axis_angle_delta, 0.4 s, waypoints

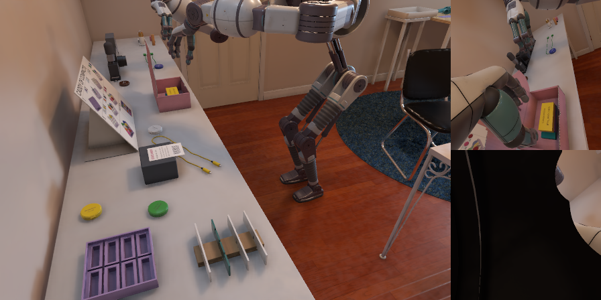R 811 -202 1086, 13 20 -97, -13 97 19, 60, tips 21 17 154, 30 98 155, 6 98 155. L 780 77 1053, 14 -10 -99, -47 87 -15, 60, tips 21 -18 153, 30 -97 155, 6 -100 154. Base. Camera 981 1407 1448, -23 -79 -56, -95 30 -2

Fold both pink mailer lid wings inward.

right position: 7.8 6.1 -0.8; rotation: -0.18 -0.42 0.89 25.0; gripper: 5.8; thumb: 0.0 0.1 -0.1; index: 0.0 -0.1 0.0; middle: 0.0 -0.1 0.0
left position: 4.5 6.5 2.9; rotation: 0.12 -0.25 -0.96 27.7; gripper: 5.9; thumb: 0.0 -0.1 0.0; index: 0.0 -0.1 0.0; middle: 0.0 0.2 0.0
base: 0.0 0.0 0.0
